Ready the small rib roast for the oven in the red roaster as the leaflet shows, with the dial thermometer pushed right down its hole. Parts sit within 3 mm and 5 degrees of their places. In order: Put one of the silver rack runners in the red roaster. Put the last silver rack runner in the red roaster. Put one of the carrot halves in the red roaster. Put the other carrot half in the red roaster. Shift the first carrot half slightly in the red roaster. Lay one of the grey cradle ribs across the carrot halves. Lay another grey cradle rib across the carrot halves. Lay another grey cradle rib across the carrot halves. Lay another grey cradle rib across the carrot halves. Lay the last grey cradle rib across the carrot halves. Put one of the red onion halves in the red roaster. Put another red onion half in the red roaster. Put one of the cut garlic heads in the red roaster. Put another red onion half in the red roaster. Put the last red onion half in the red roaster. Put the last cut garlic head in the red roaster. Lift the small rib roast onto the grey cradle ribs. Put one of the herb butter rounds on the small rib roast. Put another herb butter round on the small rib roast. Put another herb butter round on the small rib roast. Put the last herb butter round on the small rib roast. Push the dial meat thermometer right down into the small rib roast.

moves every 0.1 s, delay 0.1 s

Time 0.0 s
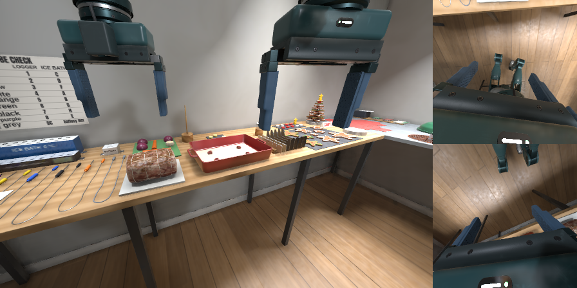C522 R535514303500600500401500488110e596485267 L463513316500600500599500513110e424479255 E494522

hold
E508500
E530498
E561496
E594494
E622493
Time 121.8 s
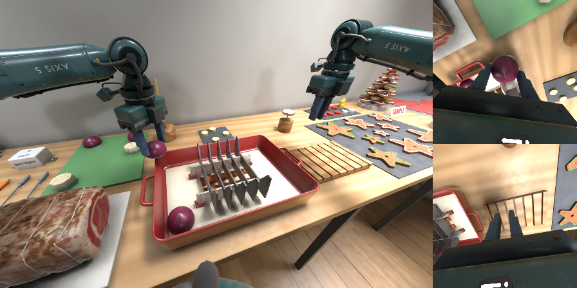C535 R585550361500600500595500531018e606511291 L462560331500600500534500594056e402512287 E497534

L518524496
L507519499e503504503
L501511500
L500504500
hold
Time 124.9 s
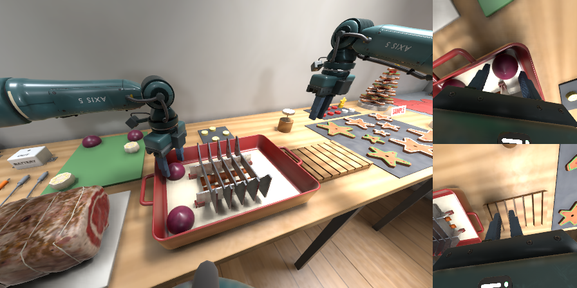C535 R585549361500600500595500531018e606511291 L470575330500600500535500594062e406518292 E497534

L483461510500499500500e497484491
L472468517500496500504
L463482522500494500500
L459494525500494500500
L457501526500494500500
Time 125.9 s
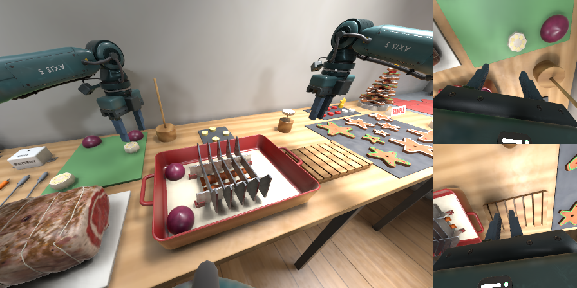C535 R585550361500600500595500531018e606511291 L434561352500600500519500598066e399517286 E497534

L474510517e502503503
L487513508
L496509503
L499504501501499500500
hold
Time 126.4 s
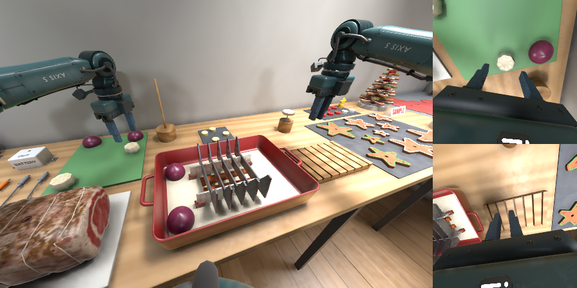C535 R585550361500600500595500531018e606511290 L424566358500600500515500599066e399519288 E497534

L500500500
hold
hold
L500508501
L499517501500499500500
L499526501
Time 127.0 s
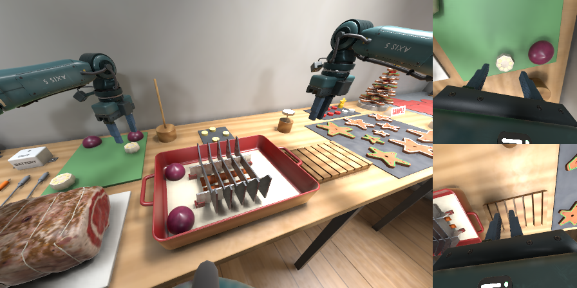C535 R585550361500600500595500531018e606511291 L424568359500600500514500599066e399520288 E497534

L500529500
L501527500
L500520500
L500511500
hold
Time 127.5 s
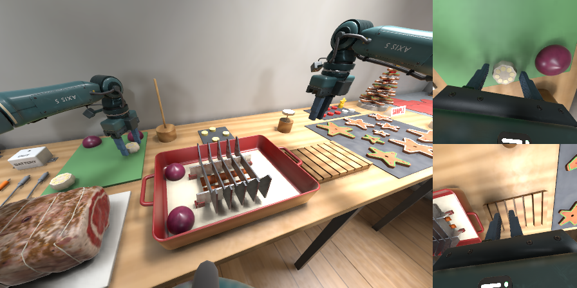C535 R585550361500600500595500531018e606511291 L424581359500600500513500599066e397526288 E497534

L500500500
L500499500500500500479
hold
hold
L500500500
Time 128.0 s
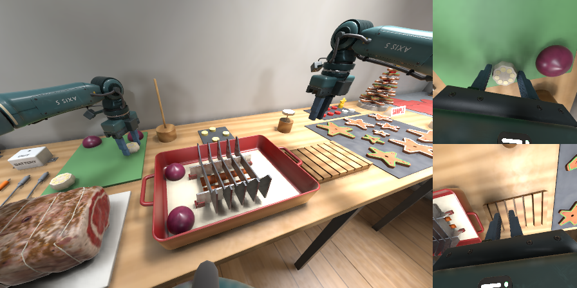C535 R585550361500600500595500531018e606511291 L424581359500600500513500599051e397526288 E497534

hold
hold
L500500500500500501495
hold
hold
hold
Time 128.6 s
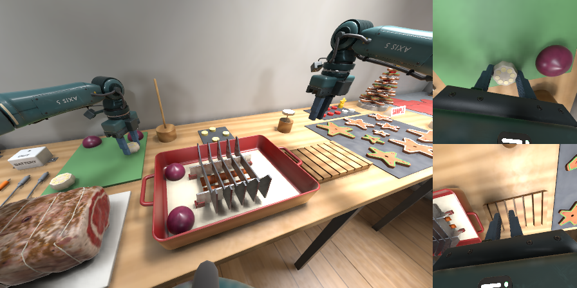C535 R585550361500600500595500531018e606511291 L424581359499600500513500599048e397526288 E497534

hold
L500490500
L500479500
L500464500
L500453500
L500446500
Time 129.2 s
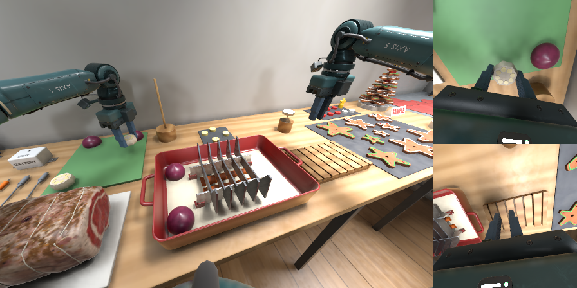C535 R585550361500600500595500531018e606511290 L424570359499600500513500599048e398523288 E497534

L502445499
L507446498e519475502
L515450496e521475502
L529462493500498500500e520480503
L542475491500495500500e519485503
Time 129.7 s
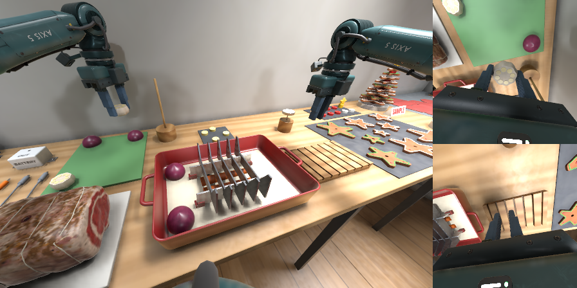C535 R585550361500600500595500531018e606511291 L428542358499600500513500599048e406510289 E497534

L550489490499494500500e518490504
L553499489499494500500
L553504488500494500500
L554505488500494499500
L555504488500495499500
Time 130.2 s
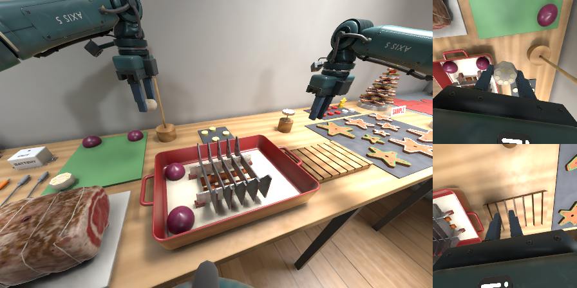C535 R585550361500600500595500531018e606511291 L455538352499600500502500600048e416505291 E497534

L554505489500495500500
L554505489500494500500
L552507489500494500500
L545516491500495500500e524500505
L535525493500497499500
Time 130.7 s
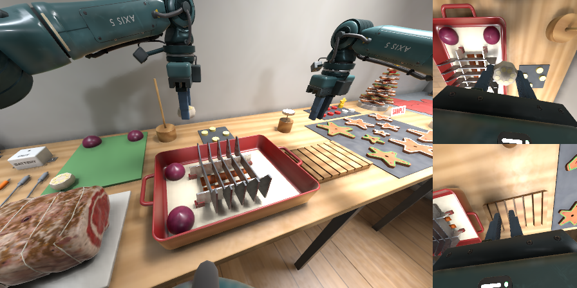C535 R585550361500600500595500531018e606511291 L486543346499600500491500600048e432504296 E497534

L520527496500498499500
L508523499
L502514500
hold
hold
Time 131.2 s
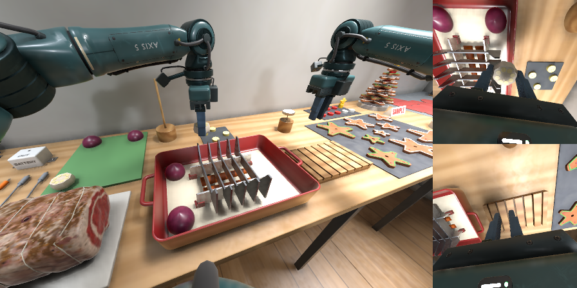C535 R585550361500600500595500531018e606511290 L492553345500600500489500599048e434507298 E497534

hold
B500500495
B500500482
B500500464
B501500449
B502500440
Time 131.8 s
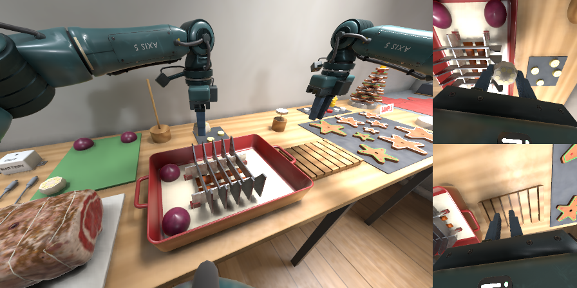C535 R585550361500600500595500531018e606511291 L492552345500600500489500599048e434507298 E497534

B502500441
B501501448
B501501461
B501500480
L499500500
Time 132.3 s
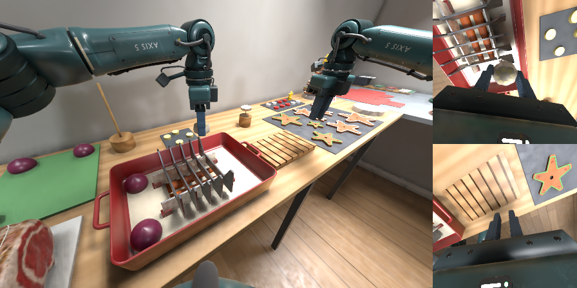C535 R585550361500600500595500531018e606511291 L492552345500600500489500599048e433507298 E497534

hold
hold
hold
hold
L507503499500499500500
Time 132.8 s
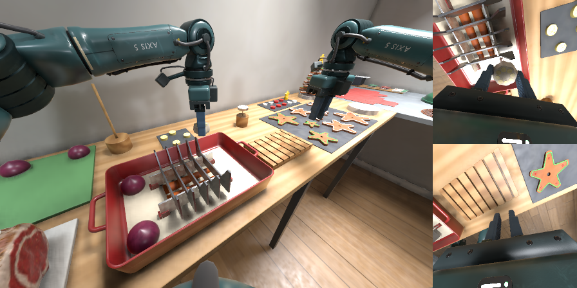C535 R585550361500600500595500531018e606511291 L492552345500600500489500599048e433507298 E497534

L515507497
L526513495500498500500
L533518493500497500500
L538523492500496500500
L537527493500496500500
